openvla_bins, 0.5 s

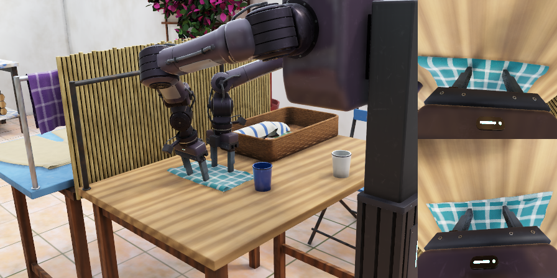R 46 92 1627, 2 96 26, 67 19 -72, 69. L -37 115 1559, 23 87 44, -67 -18 72, 70. Camera 583, -5 -95 -29

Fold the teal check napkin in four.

129 128 128 127 128 128 144 128 131 129 128 128 128 140
